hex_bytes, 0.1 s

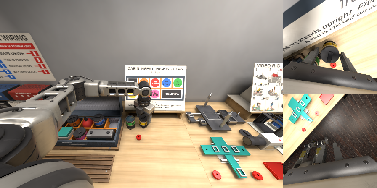R 450 235 -23, 0 100 0, 85 0 -52, 22. L 13 442 384, 0 100 0, 76 0 -65, 68. Base. Head 31 34. Camera 507, 0 57 82, 100 0 0

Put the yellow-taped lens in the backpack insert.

800800800800800800CBF7FF802804800800800980800800800800800
